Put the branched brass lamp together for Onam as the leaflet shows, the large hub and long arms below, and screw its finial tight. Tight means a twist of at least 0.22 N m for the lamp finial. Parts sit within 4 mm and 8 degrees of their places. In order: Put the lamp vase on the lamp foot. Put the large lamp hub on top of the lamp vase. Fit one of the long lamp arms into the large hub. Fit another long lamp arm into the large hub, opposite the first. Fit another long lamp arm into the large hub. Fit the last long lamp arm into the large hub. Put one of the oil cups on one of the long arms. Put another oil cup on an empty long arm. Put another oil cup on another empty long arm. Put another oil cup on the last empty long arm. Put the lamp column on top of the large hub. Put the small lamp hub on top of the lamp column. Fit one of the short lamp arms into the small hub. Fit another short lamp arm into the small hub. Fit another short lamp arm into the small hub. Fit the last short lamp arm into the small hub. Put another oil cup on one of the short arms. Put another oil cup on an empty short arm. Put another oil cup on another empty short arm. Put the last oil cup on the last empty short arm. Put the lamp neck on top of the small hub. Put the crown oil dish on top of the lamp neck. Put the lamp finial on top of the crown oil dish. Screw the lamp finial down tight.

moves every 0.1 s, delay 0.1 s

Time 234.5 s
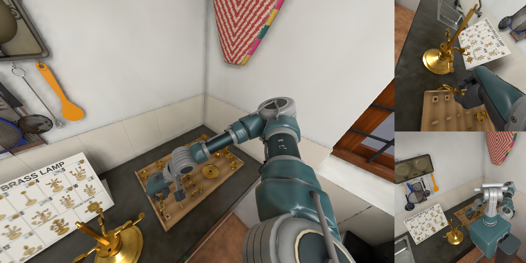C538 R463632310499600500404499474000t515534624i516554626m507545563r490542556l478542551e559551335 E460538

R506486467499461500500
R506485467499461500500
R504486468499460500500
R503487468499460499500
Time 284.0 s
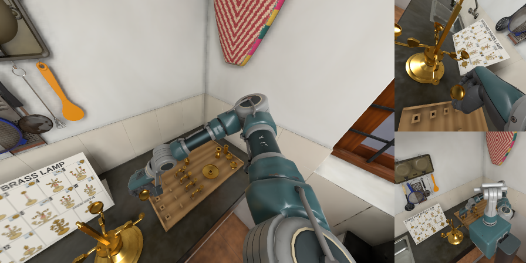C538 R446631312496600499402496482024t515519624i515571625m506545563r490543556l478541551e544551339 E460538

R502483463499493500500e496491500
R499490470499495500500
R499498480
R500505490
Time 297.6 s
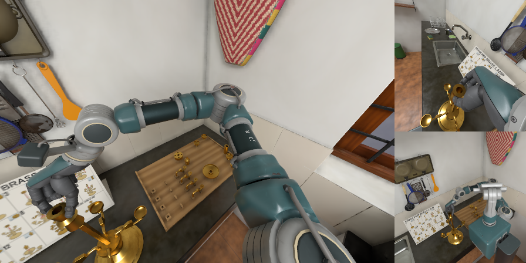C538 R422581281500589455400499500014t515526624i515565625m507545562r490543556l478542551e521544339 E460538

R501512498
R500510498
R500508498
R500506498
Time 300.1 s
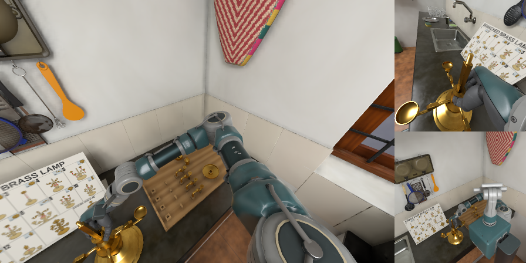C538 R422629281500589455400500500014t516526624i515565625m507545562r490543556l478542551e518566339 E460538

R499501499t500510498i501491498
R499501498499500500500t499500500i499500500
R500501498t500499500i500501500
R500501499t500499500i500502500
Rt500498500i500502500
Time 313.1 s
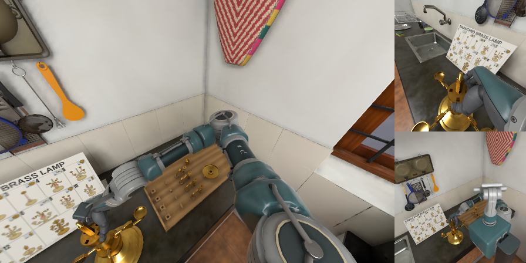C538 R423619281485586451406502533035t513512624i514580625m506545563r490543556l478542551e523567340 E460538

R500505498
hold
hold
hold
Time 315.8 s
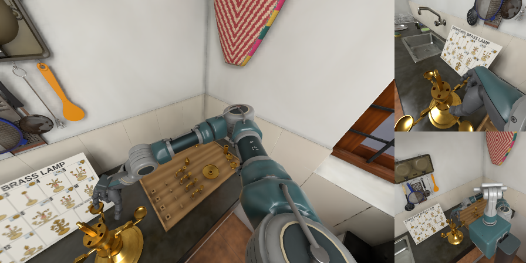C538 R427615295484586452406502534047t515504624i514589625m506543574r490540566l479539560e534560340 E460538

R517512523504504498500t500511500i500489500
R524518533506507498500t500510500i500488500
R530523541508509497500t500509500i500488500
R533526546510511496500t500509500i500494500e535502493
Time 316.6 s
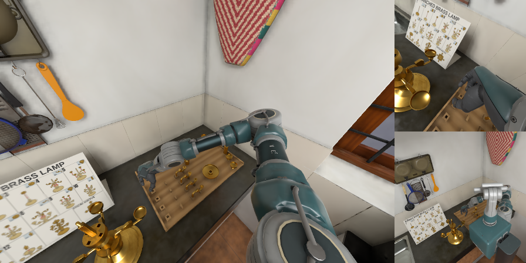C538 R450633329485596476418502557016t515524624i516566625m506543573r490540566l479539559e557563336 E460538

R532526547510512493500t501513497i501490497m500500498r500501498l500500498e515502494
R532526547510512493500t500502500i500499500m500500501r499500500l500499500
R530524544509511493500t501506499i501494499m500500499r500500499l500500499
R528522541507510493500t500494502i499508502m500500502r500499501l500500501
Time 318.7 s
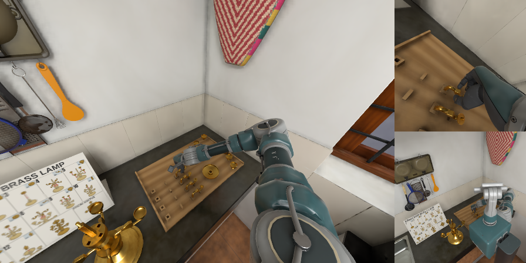C538 R476661366501600500437501578007t515531624i515562625m506544574r490540566l478539559e561570333 E460538

Rt500504500i500495500
Rt500504500i501495500
R500499499t500504500i501495500
Rt500502499i500497499
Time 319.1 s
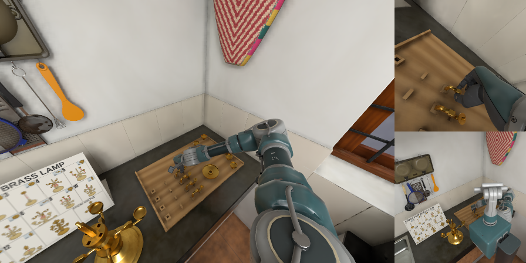C538 R475662366500600500437500578001t515535625i516557626m506544574r490540566l478539559e561570333 E460538

Rt501508497i501491496m500500498r500500498l500500499
Rt501514495i502486494m500500497r500500497l501500497
Rt502516494i503484494m500500497
Ri503485494m500500497r500500497
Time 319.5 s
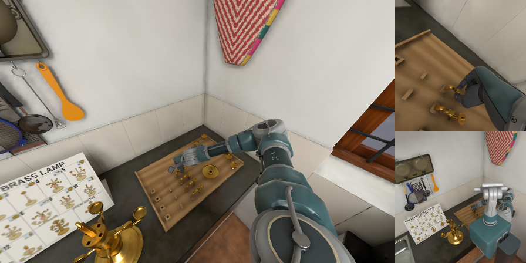C538 R476662366500600500438500578000t515536624i516556625m506544572r490540564l479539557e561570333 E460538

Rm500500497r500500497l501501498
Rt501515495m500500497l501501498
Rm500500497r500500497l500500498
R500495498m500500497l500500498
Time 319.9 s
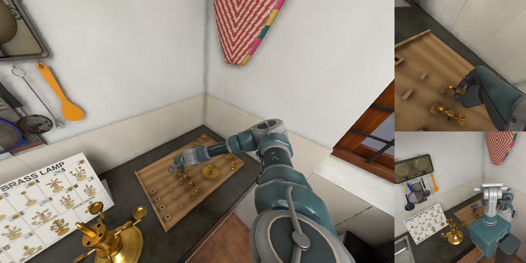C538 R476662366500600500438500578000t516536624i517556625m506544568r490540561l479540555e561570333 E460538

R500488498
R495478492500499500500m500500497r500501497l500501498
R487470481500496500500
R478464469501492500500
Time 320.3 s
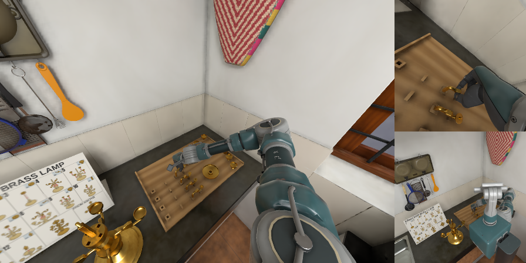C538 R474656364500600500437500577000t515536624i517556625m506544565r490541558l479540553e562569333 E460538

R470462460501489501500t503515495m500501498r500501499l500501499e494488504
R466462454501486501500e489487506
R466464452500484500500
R466464452500483500500r499501499
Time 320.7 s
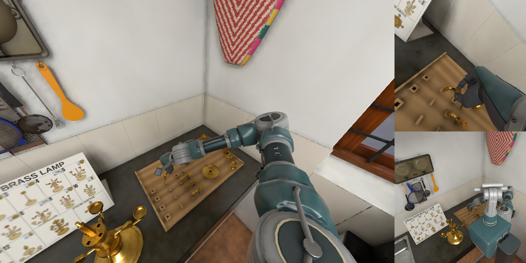C538 R462641349499600501425499566000t515536624i517556625m506545563r490542557l478542551e560564334 E460538

R466464452500483501500
R465464452501483501500e473488508
R466465452501483501500
R465464452500483501500
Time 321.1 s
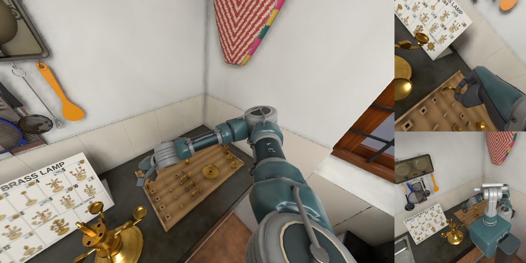C538 R448627330498600501411497546000t515536624i517556625m506545563r490542556l478542551e551561338 E460538

R467465453500483501500e465481505
R468466454500484501500e462479503
R470469457500486501500e463481501
R473472461500488501500
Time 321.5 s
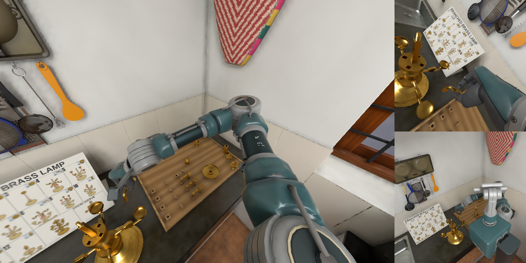C538 R434613312496600501403496525000t515536624i517556625m506545563r490542556l478542551e536552340 E460538

R476476465500491501500
R482484470500494500500
R488492474499496500500
R493500479
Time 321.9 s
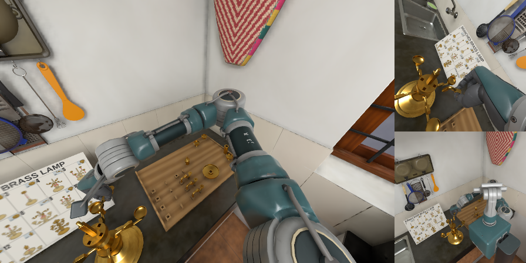C538 R425604298496600500401496513000t515536624i517556625m506545563r490542556l478542551e521547340 E460538

R497504484t504515495r500501499
R499504490
R500503494
hold
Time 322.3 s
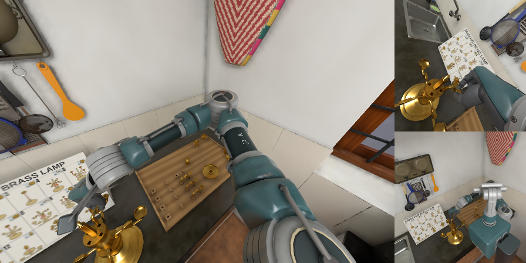C538 R424606294496600500401496513000t516536624i517556625m506545563r490543556l478542551e518548339 E460538

hold
hold
R500505497505502499500
R500510496508504499500e484497496
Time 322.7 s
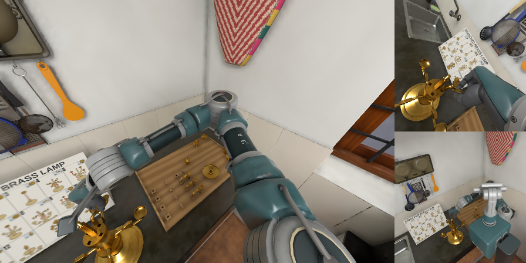C538 R424606294496600500401496513000t517536624i517556625m506545563r490543556l478542551e518548339 E460538

R499510496507503499500e488498498
R498506498
R499504499
R499503500
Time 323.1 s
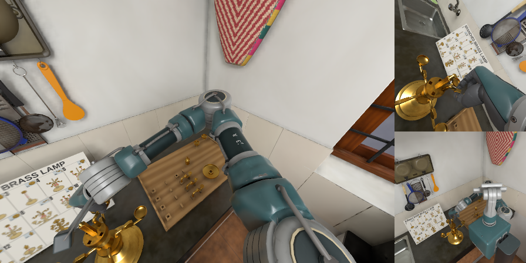C538 R424609294497600508401496516000t517536624i517556625m506545563r490543556l478542551e513548339 E460538

R498503500
R498503499
R499503498
R500502497
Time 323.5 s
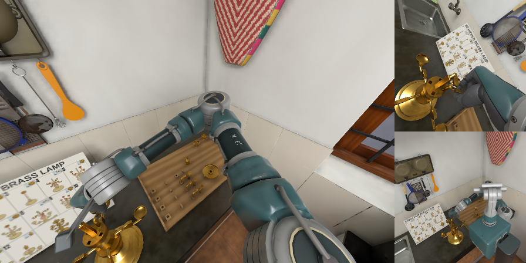C538 R423611294497600508401496516000t516536624i517556625m506545563r490543556l478542551e513549338 E460538

R500502497
hold
R500500498
hold
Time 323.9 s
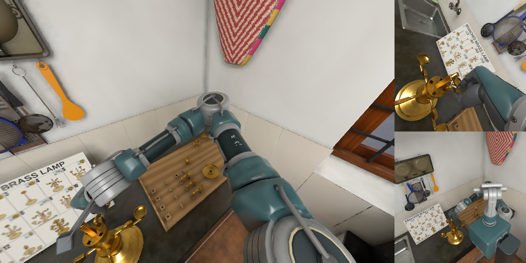C538 R424612294497600508401496516000t516536624i517556625m506545563r490543556l478542551e512549338 E460538

hold
R500502498
R501505497
R501507497
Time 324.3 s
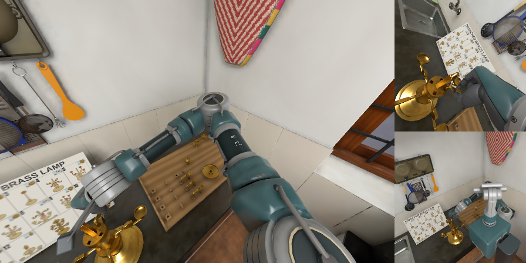C538 R424612293497600508401496516000t516536624i517556625m506545563r490543556l478542551e512550338 E460538

R500505498
R500503498
R500501498
hold
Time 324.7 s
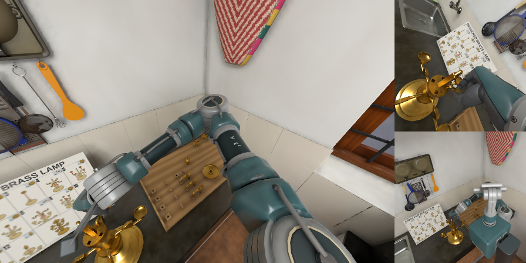C538 R424614293497600508401496516000t516536624i517556625m506545563r490543556l478542551e512551338 E460538

hold
Rt501508497i500492497
R500500498499500500500t499500500i500499500
Rt500499500i500501500
R500499499t501499500i501502500
R500498498499500500500t501498500i500502500
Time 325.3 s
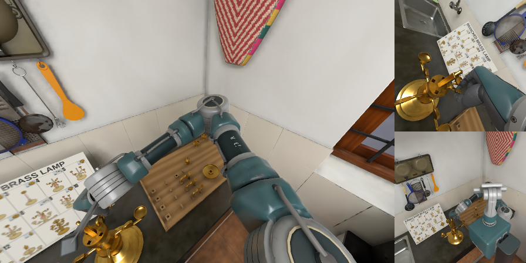C538 R424614293497600507401496516002t515535624i517558626m506545563r490543556l478542551e512552339 E460538

R500496498t501497500i500502500
R500491498501500500500t500492500i499509500m500498503r500498504l500499502
R502488500502501500500t499492500i498510500m500498505r500499504l501497503
R514494510501503500500m500499508r500498507l501498505
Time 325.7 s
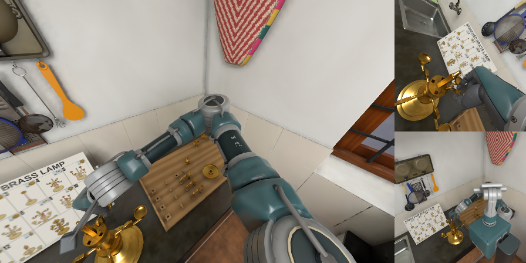C538 R424613293497600506401496516006t516531624i517561626m506545563r490542556l478541552e513551339 E460538

R529505522500506500500l500499503e539501506
R543517532499510499500m500500505r500500504l500500502
R548525536499514499500r500500502l500500502
R549532540498517499500m500500502r500500502
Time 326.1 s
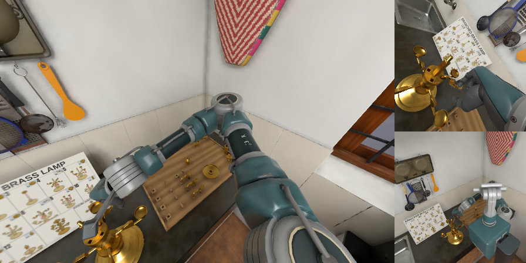C538 R437615303498600507403496526015t515525624i516569626m506543572r490541563l478539556e532554341 E460538

R548534538498517499500m500501502r500500502
R548533537498517499500r500500502l501500502e558515489
R548532536498518500500e556511485
R549532537498518500500e554511481
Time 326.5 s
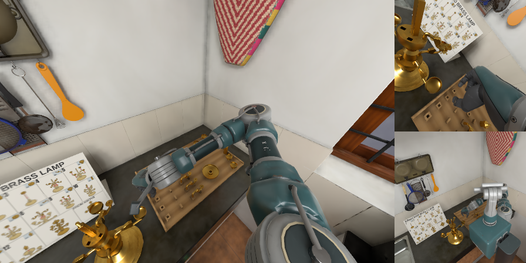C538 R457629319500600504412498548016t515525624i515569626m507544574r490541566l479539559e555560336 E460538

R549532537499517500500e549510479
R546531536499516500500e544504480
R543528533499515500500
R538525530499513500500
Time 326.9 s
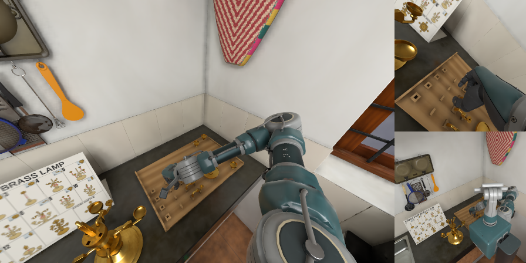C538 R476642334500600501426500568016t515525624i515569626m507544574r490541566l479539559e572563329 E460538

R533523525499510500500
R527518520499508500500
R522515515500506500500
R513512509500504500500
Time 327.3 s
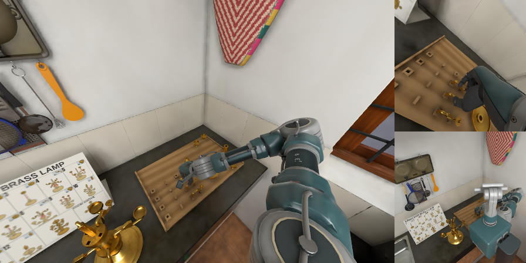C538 R488650343500600499435501576016t515525624i515569626m507544574r490541566l479539559e578564325 E460538

R506510504
R501506501
R500503499
hold
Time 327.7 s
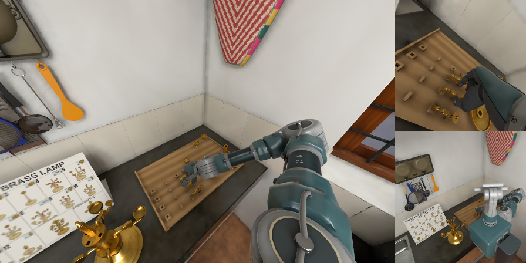C538 R492655347500600499438501579016t515525624i515569626m507544574r490541566l479539559e579564324 E460538

hold
hold
hold
R499506499t500504500i500494500
R499512498
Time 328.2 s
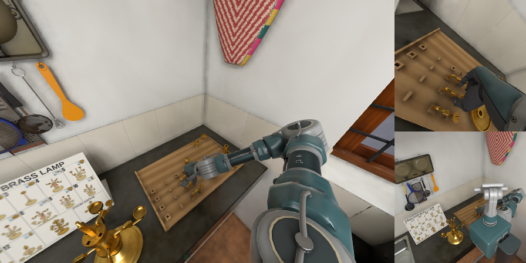C538 R492655346500600499438501579015t515526624i515568626m507544574r490541566l479539559e579565324 E460538

R500516498t500504500i500494500
R500514499t499504500i500494500
R500509499i501494500
Rt500503500i501493500
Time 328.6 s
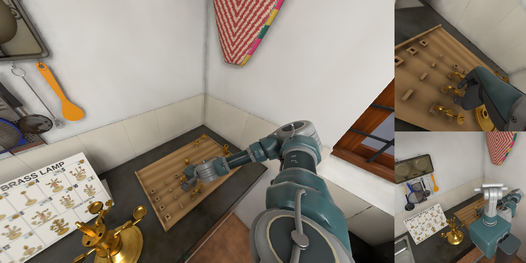C538 R492661346501600499438501578007t515530624i515561626m507544574r490541566l479539559e577566325 E460538

Rt500504500i501493500
Rt500504500i500494499
Rt500504500i500496499
Rt501505498i501493497m500500499r500500499
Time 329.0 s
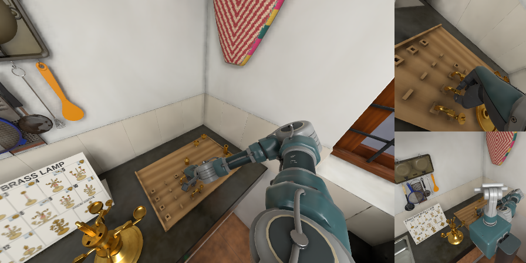C538 R492661346501600499438501578002t515533625i516555626m507544574r490541566l479539559e577567325 E460538

Rt501511496i502487495m500500497r500500497l500500498
Rt502516494i503482493
Rm500500497r500500497l501500497
Rm500500497r500500497
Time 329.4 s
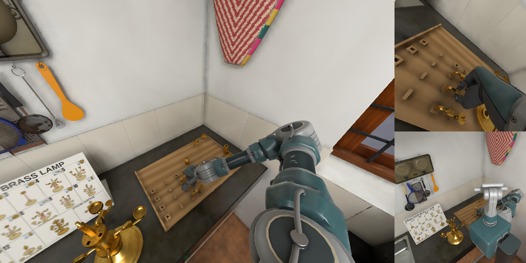C538 R492661346501600499438501579000t515534624i516554626m507544571r490541563l479539557e577567325 E460538

Rm500500497l501501498
Rm500500497r500500497l500500498
hold
R500495498m500500497r500500497l500500498
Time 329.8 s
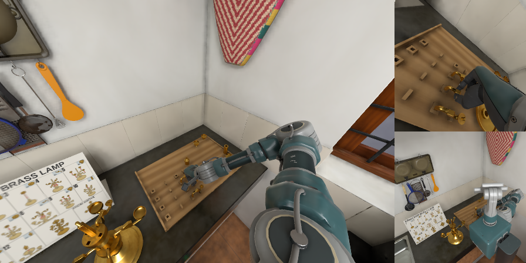C538 R492661346500600499438501579000t515534624i516554626m507544568r490541560l479539555e577567325 E460538

R500487498
R498473498501497500500m500500497r500501497l500501498
R496456497501490500500
R490444494500483500500m500501498l500501498
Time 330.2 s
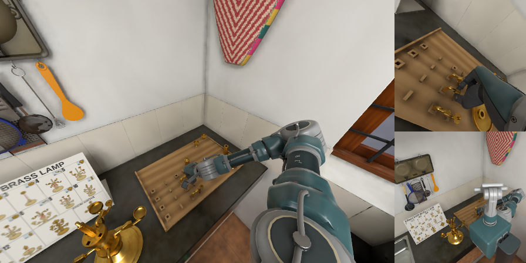C538 R492654346500600500436500577000t515534624i516554626m507544565r490541558l479540553e579565324 E460538

R481438490500476500500
R469441486500472500500t501515495m500501498r500501499l500501499
R458447482500469501500
R449456478500467501500
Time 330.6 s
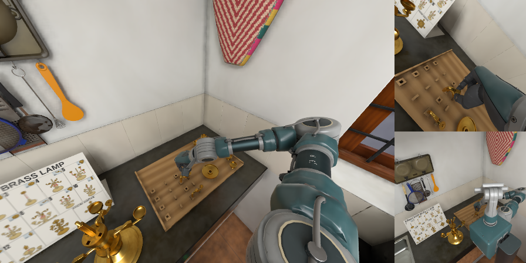C538 R479628342500600500411500546000t515534624i516554626m507545563r490542556l478541551e581559323 E460538

R444465475500466501500
R440473473500465500500
R438478472500464501500
R438480472500464501500
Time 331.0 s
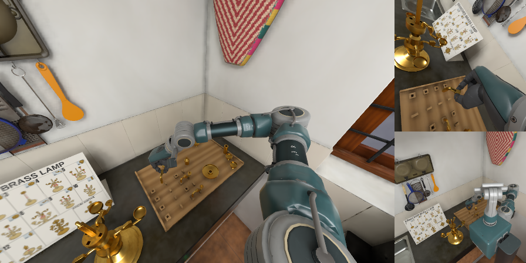C538 R456616332499600499400499499000t514534624i516554626m507545562r490542556l478541551e561556334 E460538

R438480471500464501500
R439480470500464501500
R439480469500464501500
R441480467499464501500
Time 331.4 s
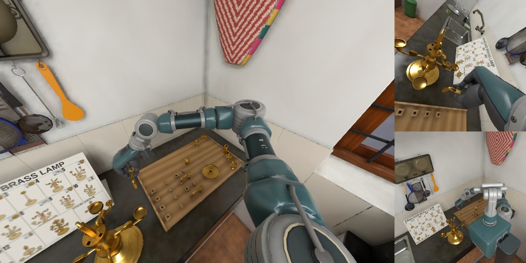C538 R434609322498600498410498456000t514534624i516554626m507545562r490542556l478541551e540556340 E460538

R442479464499465502500
R447479460499466502500
R453478454500467501500
R465479448500469501500
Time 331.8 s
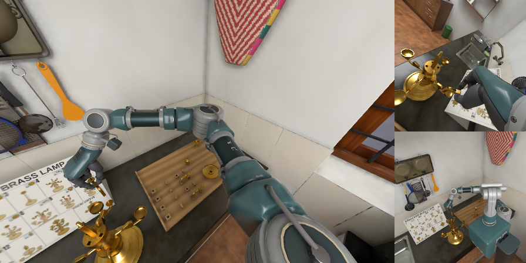C538 R409600305498600495446495416000t514534624i516554626m507545562r490542556l478541551e501558335 E460538

R482482443500472501500
R496494448500476500500
R502509460500480500500
R505521475500486500500
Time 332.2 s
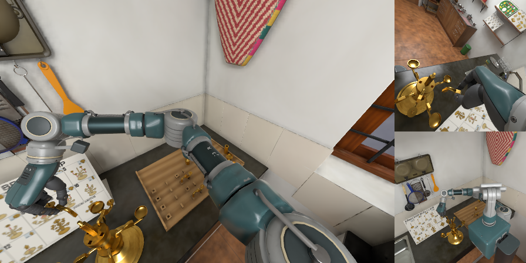C538 R405597285499600495479495402000t514534624i516554626m507545562r490542556l478541551e485559328 E460538

R509524488500492500500
R513519496500496500500
R513513498t503515495r499501499e510482507
R510506498
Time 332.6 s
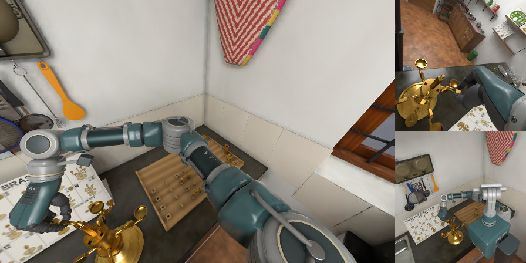C538 R408605282500600494487494401000t514534624i516554626m507545562r490542556l478541551e486563328 E460538

R505501499
hold
R499500499
hold
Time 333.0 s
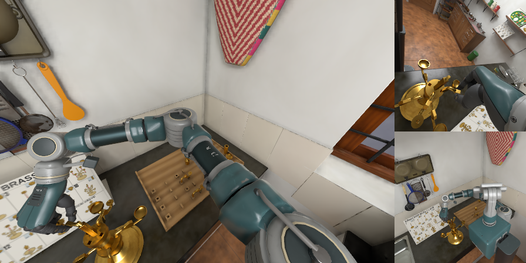C538 R410606282500600495487495401000t515534624i516554626m507545562r490543556l478541551e488558330 E460538

hold
hold
R501504498503504501500
R500509497505508502500
R500509497504507501500
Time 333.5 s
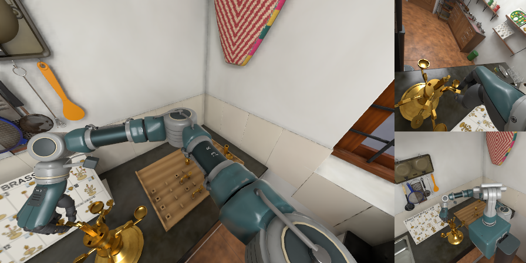C538 R410606282499600496485496401000t515534624i516554626m507545562r490543556l478541551e489558330 E460538

R500506497
R499504497501500500500
R499504496
R499503496
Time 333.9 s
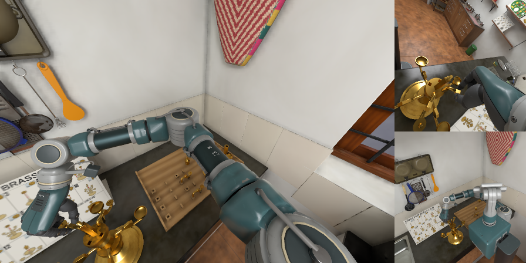C538 R410610282498600500479499402000t515534624i516554626m507545562r490543556l478541551e489558330 E460538

R499502497
R500502498
R501503499
hold
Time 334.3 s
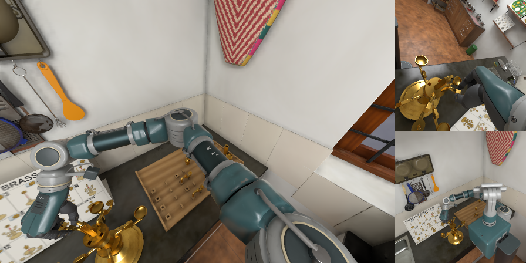C538 R410611281498600500479500402000t515534624i516554626m507545562r490543556l478541551e489559330 E460538

hold
hold
R501503498
R502507499500501501500
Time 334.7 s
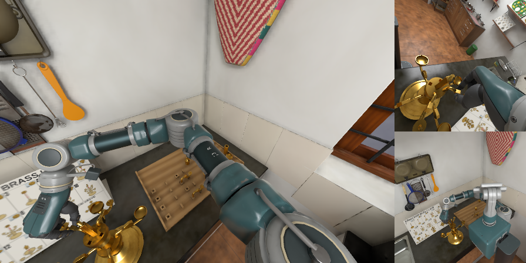C538 R410612281498600500479500402000t515534624i516554626m507545562r490543556l478541551e489559330 E460538

R502508499
R502506499
R501504498
hold
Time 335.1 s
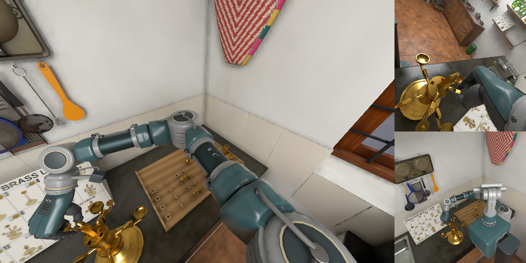C538 R411615282497600500478499402000t515534624i516554626m507545562r490543556l478541551e491561331 E460538

R500500498
hold
hold
Rt502508498i502492497
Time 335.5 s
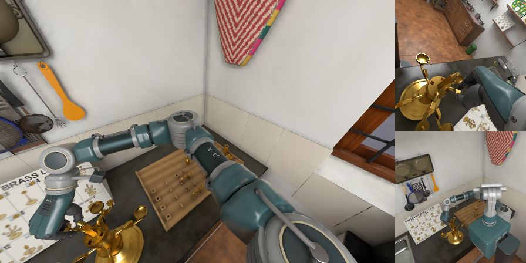C538 R411615282497600500479499402000t515534624i516554626m507545562r490543556l478541551e491561331 E460538

R500500498500500499500t499500500i500499500
Rt500499500i500501500
Rt500498500i499501500
R500499498500500499500t501498500i500502500
